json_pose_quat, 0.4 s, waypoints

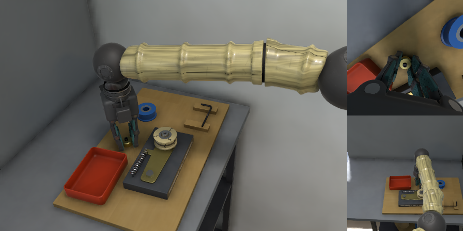R 827 309 35, 0 0 -100, 9 -100 0, 25. Camera 142 322 660, 75 -16 -64, -24 -97 -5
{"arm": {"position": [0.827, 0.309, 0.035], "rotation": [0.001, 0.999, 0.043, 0.001], "gripper": 0.025}}

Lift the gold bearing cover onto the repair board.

{"arm": {"position": [0.827, 0.309, 0.033], "rotation": [0.001, 0.999, 0.043, 0.000], "gripper": 0.044}}
